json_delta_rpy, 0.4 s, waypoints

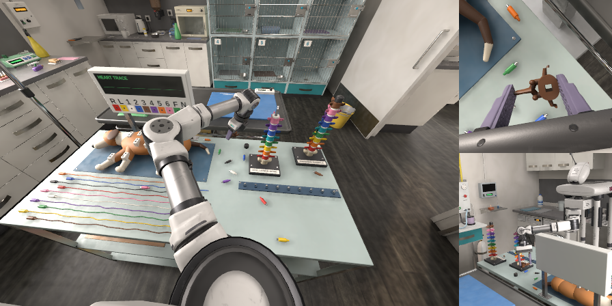R 859 54 112, 18 31 -94, 87 -50 0, 60. Base. Camera 250 8 611, 69 7 -72, 10 -100 0

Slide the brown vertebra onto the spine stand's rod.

{"arm": {"position": {"x": 5.6, "y": -7.3, "z": 22.3}, "rotation": {"roll": -0.5, "pitch": 0.4, "yaw": -27.1}, "grip": 0.45}, "base": {"forward": 0.4, "left": 0.0, "turn_left": 0.0}}
